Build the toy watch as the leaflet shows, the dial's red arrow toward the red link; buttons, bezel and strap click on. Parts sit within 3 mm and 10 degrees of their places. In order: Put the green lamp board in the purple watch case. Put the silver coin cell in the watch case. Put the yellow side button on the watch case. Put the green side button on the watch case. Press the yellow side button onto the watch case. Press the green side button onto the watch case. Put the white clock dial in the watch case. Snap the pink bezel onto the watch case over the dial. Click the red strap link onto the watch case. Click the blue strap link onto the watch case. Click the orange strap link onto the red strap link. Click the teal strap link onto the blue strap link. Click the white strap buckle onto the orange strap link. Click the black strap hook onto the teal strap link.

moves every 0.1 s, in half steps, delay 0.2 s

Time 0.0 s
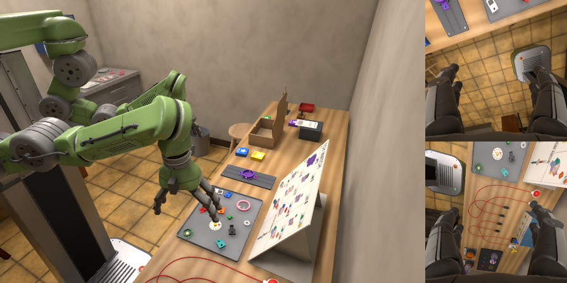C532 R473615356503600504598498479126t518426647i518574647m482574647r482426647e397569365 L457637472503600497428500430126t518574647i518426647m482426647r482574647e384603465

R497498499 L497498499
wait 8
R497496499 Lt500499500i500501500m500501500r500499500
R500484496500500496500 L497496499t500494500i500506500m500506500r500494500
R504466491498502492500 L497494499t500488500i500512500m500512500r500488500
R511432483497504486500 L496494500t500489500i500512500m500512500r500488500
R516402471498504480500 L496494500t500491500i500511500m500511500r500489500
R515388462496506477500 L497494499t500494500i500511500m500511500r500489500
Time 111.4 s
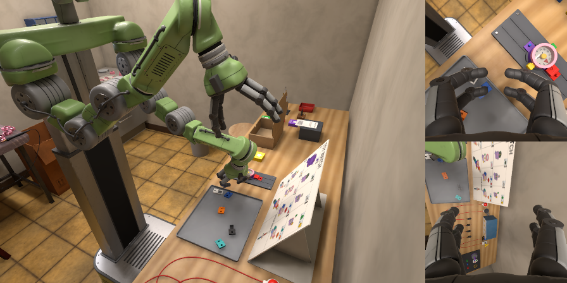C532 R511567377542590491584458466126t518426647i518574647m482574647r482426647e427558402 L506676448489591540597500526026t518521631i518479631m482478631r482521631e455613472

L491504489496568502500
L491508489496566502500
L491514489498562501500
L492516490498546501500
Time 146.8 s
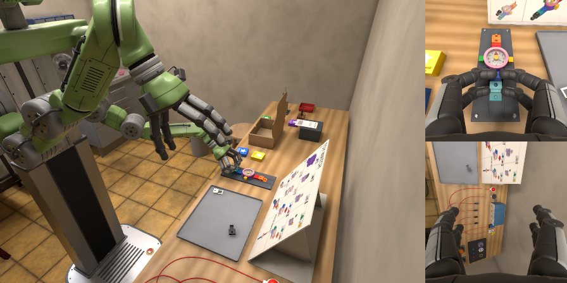C532 R481567356542590491584458466126t518426647i518574647m482574647r482426647e397558381 L515680474565567465453500412002t518512628i518494627m482483631r482517631e397627492

L498504501
hold
hold
Lt500501501i500499501r500491496
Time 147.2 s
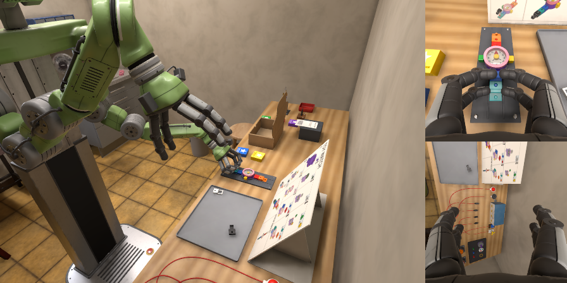C532 R481567356542590491584458466126t518426647i518574647m482574647r482426647e397558381 L515681474565567465453500412002t518512628i518494627m482483631r482517631e397628492

L497498499t500503501i500494502m500505497r500495497
L497496499t500506502i500489503m500500499r500500499
L499494498t500506502i500489503m500498499r500502499
L502490499r500503500
L504488498t500502501m500498500
L502490499r500501500
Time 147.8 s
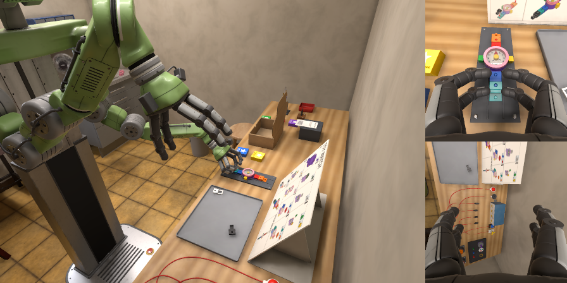C532 R481567356542590491584458466126t518426647i518574647m482574647r482426647e397558381 L515680474565567465453500412018t518518630i518484630m482482630r482518630e397628492

hold
hold
hold
L503498496t500494500i500505500m500505500r500495500
L506498494
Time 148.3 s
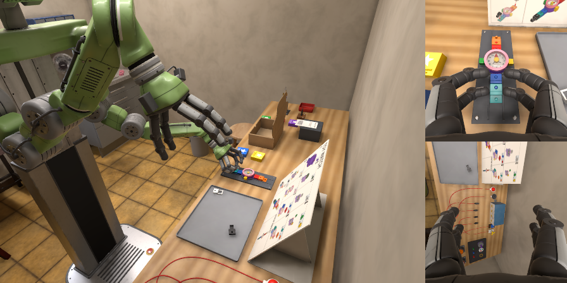C532 R481567356542590491584458466126t518426647i518574647m482574647r482426647e397558381 L516679474565567465453500412021t518519631i518481630m482481630r482519630e398627492

L505500497m500505500r500495500
L500502500t500497500i500505500m500505500r500495500
L497502499t500497500m500505500r500495500
L497504499t500497500
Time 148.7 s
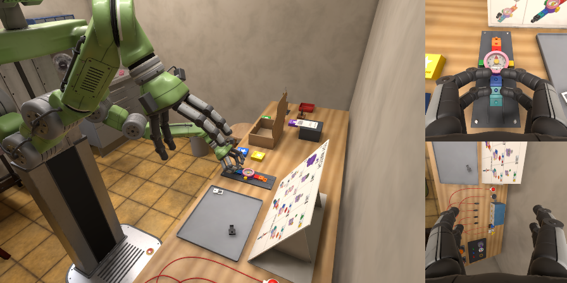C532 R481567356542590491584458466126t518426647i518574647m482574647r482426647e397558381 L517679473565567465453500412011t518513631i518486630m482486630r482514630e399627492

L497512499t500499499i500503499m500503499r500497499
L498520501t500497498i500506497m500506497r500494497
L496530500t500496497i500508496m500508496r500492496
L494538501i500507497
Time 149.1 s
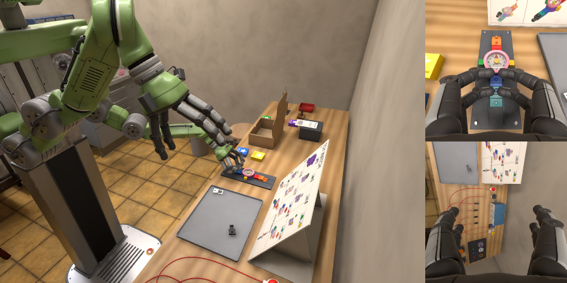C532 R481567356542590491584458466126t518426647i518574647m482574647r482426647e397558381 L517680473566567465453500412004t518510630i518490630m482491629r482509629e399627492

L493542499t500502502i500496503m500496504r500504504
L493546499t500502502i500495503m500495505r500505505
Lm500494506r500505506
L491544500499502503500m500494507
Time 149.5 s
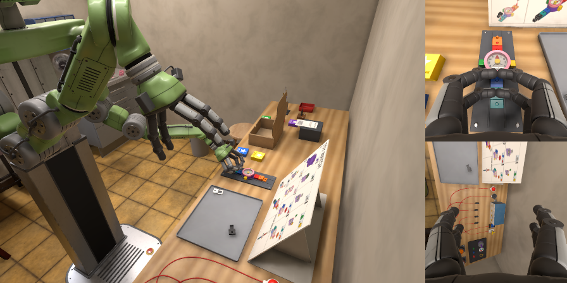C532 R480567356542590491584457466126t518426647i518574647m482574647r482426647e397558381 L518681473567566465453501412000t518509630i518493629m482493627r482507626e400628492

Lm500493507r500506507
Lm500492508r500506508
L490540499t500503500i500497500m500487509r500511509
L490522499t500509500i500491500m500479509r500519509
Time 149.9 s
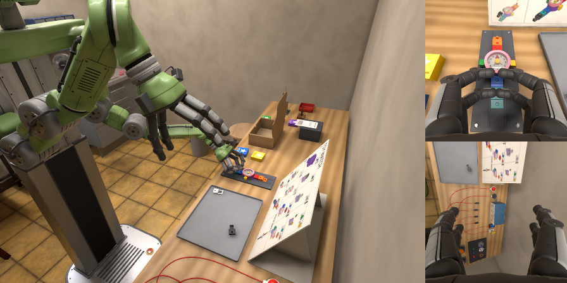C532 R480567356542590491584457466126t518426647i518574647m482574647r482426647e397558381 L518681474567566465453501412003t518510630i518490630m482494627r482507626e401628492

L493500499t500511500i500489500m500474508r500525508
L496486500m500473506r500526507
L497476499m500482503r500520504
L497466499m500503497r500501498
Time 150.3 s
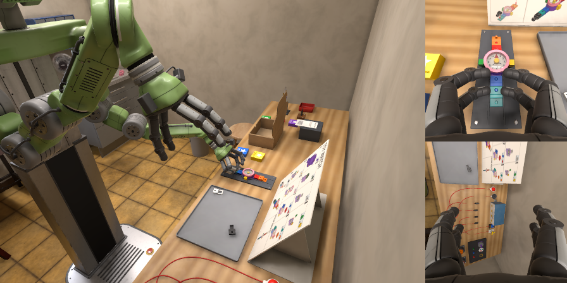C532 R481568356542590491584458466126t518426647i518574647m482574647r482426647e397558381 L517680474565568465453500412021t518519631i518482630m482477634r482521633e400627492

L495468498m500510496r500491496
L496476489500498500500m500511497r500489496
L498488471502494504500r500493498
L497494445504488507500
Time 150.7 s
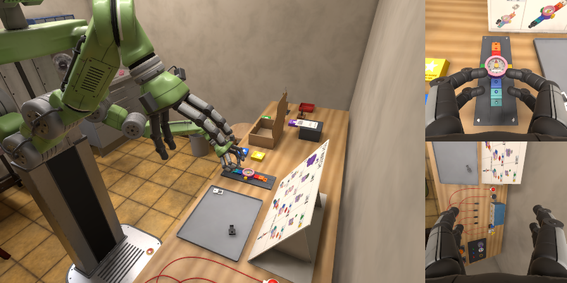C532 R481567356542590491584458466126t518426647i518574647m482574647r482426647e397558381 L517674473566567465453500412027t518522630i518479631m482475632r482526632e399626492

L488498424506482511500
L466500414505480513500
L444504415505480513500
L423508423505480513500
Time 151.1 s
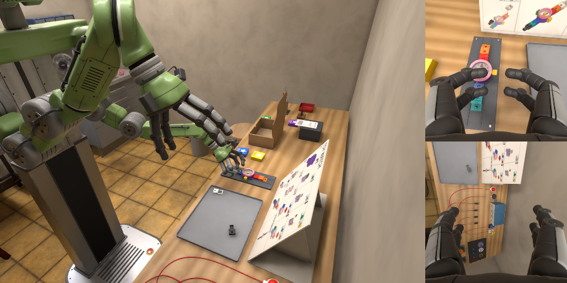C532 R482567356542590491584458466126t518426647i518574647m482574647r482426647e397558381 L515674460564572474462500407026t518521631i518479631m482479631r482522631e398624488

L414514435502480512500
L427518456500486509500
L452518474501492506500
L478512489
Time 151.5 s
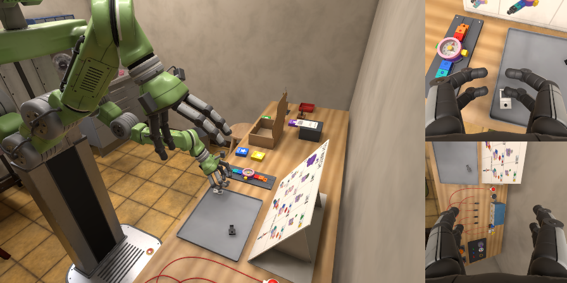C532 R481567356542590491584458466126t518426647i518574647m482574647r482426647e397558381 L499676445560578485476500403026t518521631i518479631m482479631r482522631e391623485

L494506497
hold
L498500501
hold
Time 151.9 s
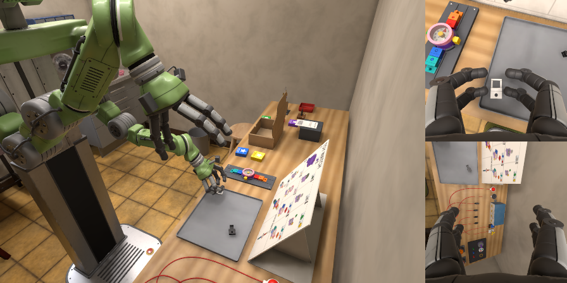C532 R481567356542590491584458466126t518426647i518574647m482574647r482426647e397558381 L495679443559580487478500402026t518521631i518479631m482479631r482522631e388623485

hold
L497504499
L499510498
L499512498
L498512501
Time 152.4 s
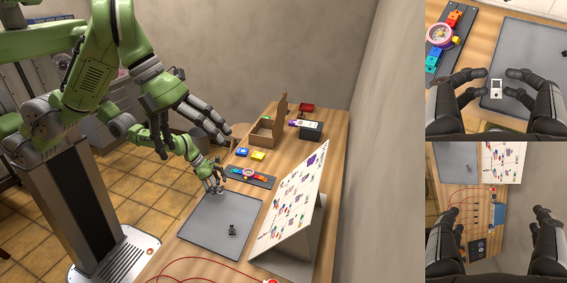C532 R481567356542590491584458466126t518426647i518574647m482574647r482426647e397558381 L495679443559580487478500402026t518521631i518479631m482479631r482522631e388623485

L496508502
L498504501
L497502499
hold
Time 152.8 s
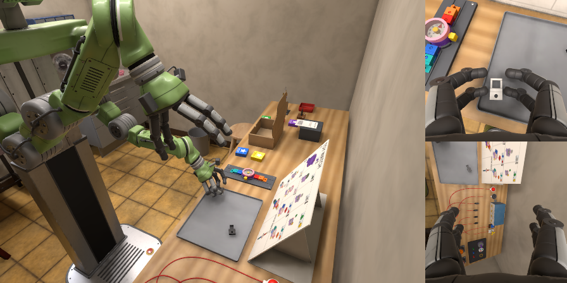C532 R481567356542590491584458466126t518426647i518574647m482574647r482426647e397558381 L495682443559580487478500402026t518521631i518479631m482479631r482522631e389624485

hold
hold
L498500501t500497500i500505500m500505500r500495500
L498502501t500491500
Li500505500m500505500r500495500
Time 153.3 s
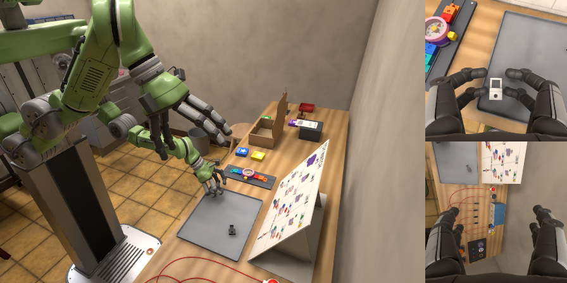C532 R481567356542590491584458466126t518426647i518574647m482574647r482426647e397558381 L495683443559580487478500402026t518521631i518479631m482479631r482521631e389624485

Lt500498500i500505500m500506500r500495500
Lt500499500i500504500m500501500r500499500
Lt500502499i500501499m500503498r500497498
Lt500500498i500503497m500506496r500494496
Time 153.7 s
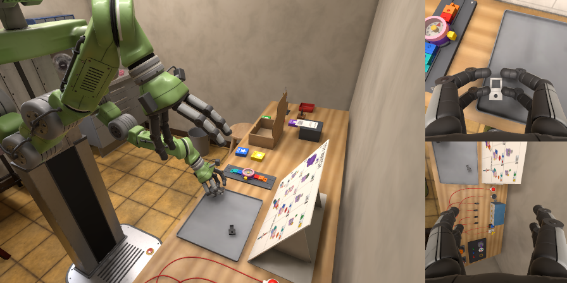C532 R481567356542590491584458466126t518426647i518574647m482574647r482426647e397558381 L495683443559580487478500402013t518514631i518485631m482483632r482517632e389624485

Lt500500499i500503498
Lt500499499i500503498m500507496r500493496
Lt500498499i500503499m500508496r500492496
Lt500498499i500503499m500509496r500491496
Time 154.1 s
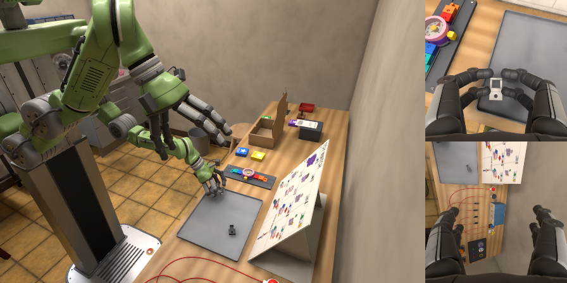C532 R481567356542590491584458466126t518426647i518574647m482574647r482426647e397558381 L495683443559580487478500402009t518514629i518489628m482483631r482517631e389624485

L498496501t500498499i500503499m500510495
L498494501
L500486500
L500478500r500490495
L509470504
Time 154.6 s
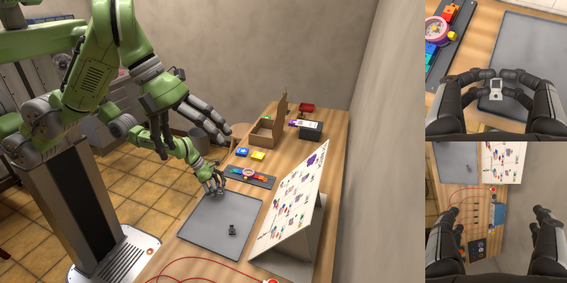C532 R481567356542590491584458466126t518426647i518574647m482574647r482426647e397558381 L495683443559580487478500402004t518512628i518492627m482483631r482517631e389624485

L524464507500502500500
L556466515500508500500
L589476521500512500500
L609486527500514500500
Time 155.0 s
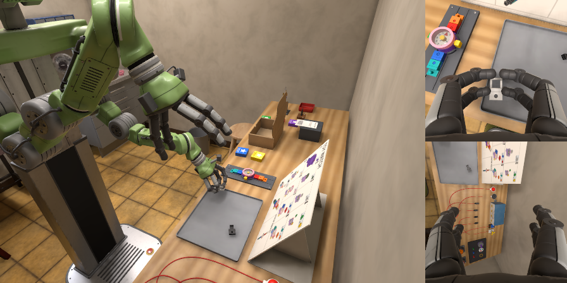C532 R481567356542590491584458466126t518426647i518574647m482574647r482426647e397558381 L498677443559580487478500403003t518512628i518492627m482483631r482517631e390622484

L614494528500516500500
L615496530500516500500
L615496530500514500500
L611496528499514498500
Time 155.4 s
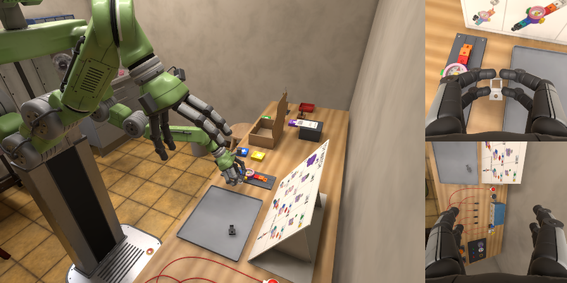C532 R481567356542590491584458466126t518426647i518574647m482574647r482426647e397558381 L520674448557580480467500405003t518512628i518492627m482483631r482517631e410619482

L606498526499514498500
L578506521499510498500
L546516513501506497500
L519524505502504499500
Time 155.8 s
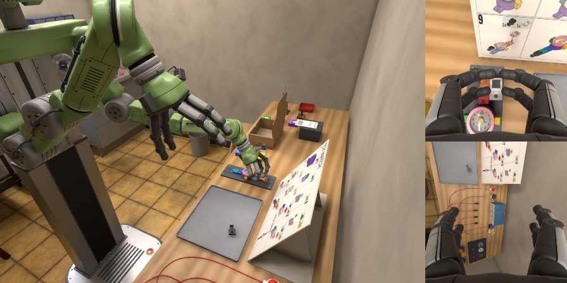C532 R481567356542590491584458466126t518426647i518574647m482574647r482426647e397558381 L545674454554580474457499410003t518512628i518492627m482483631r482517631e435610482

L503518501
L496510500
hold
hold
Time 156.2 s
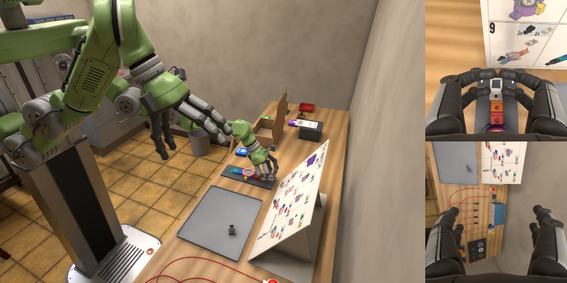C532 R482567356542590491584458466126t518426647i518574647m482574647r482426647e397558381 L552678456553580472454500411003t518512628i518492627m482483631r482517631e444605483

hold
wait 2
L494496497
hold
hold
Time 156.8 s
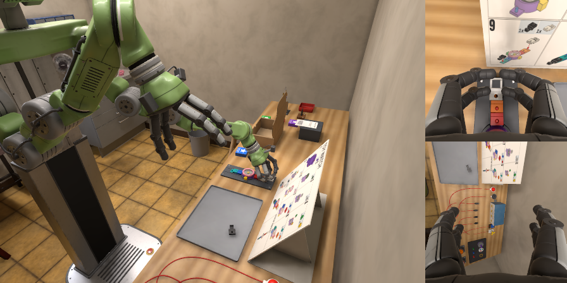C532 R481567356542590491584458466126t518426647i518574647m482574647r482426647e397558381 L552679456553580473454500411003t518512628i518492627m482483631r482517631e444606482

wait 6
L495498498
L493502499
L493504499
L496504500
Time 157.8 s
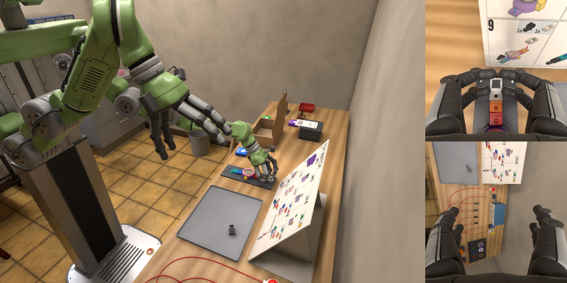C532 R481567356542590491584458466126t518426647i518574647m482574647r482426647e397558381 L551679456553580473454500411003t518512628i518492627m482483631r482517631e444606482

L496504500
L496504500
L496504500
L496502500
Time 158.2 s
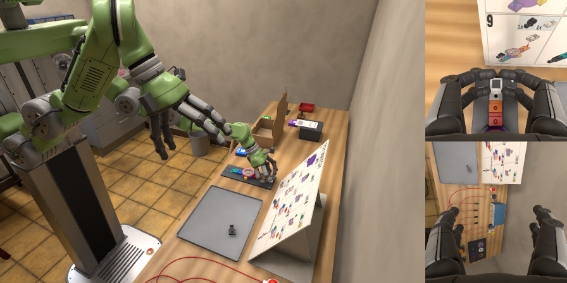C532 R481567356542590491584458466126t518426647i518574647m482574647r482426647e397558381 L551680456553580473454500411003t518512628i518492627m482483631r482517631e444606482

hold
hold
L496496500m500509495
L496494500t500502501i500497501m500507497r500493497
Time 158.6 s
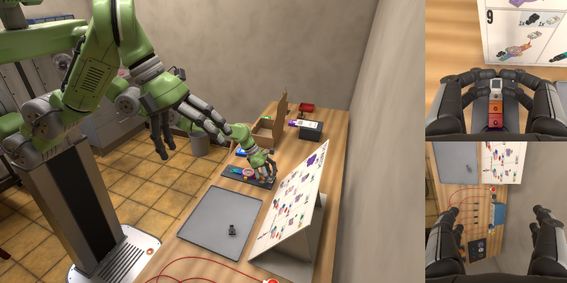C532 R481567356542590491584458466126t518426647i518574647m482574647r482426647e397558381 L551682456553580473454500411003t518512628i518492627m482483631r482517631e444606482

Lt500505502i500492502m500502498r500498498
L495492498t500507503i500490504m500498500r500501500
L493490499i500491503m500497500r500502500
L489488501m500497500
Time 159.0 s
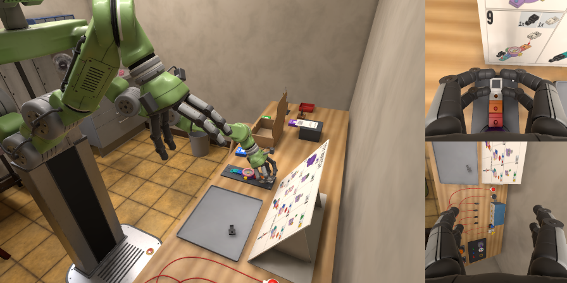C532 R481567356542590491584458466126t518426647i518574647m482574647r482426647e397558381 L551681456553580473454500411008t518514629i518490628m482483631r482517631e444607482

Lt500501500m500499500
Li500499500
hold
hold
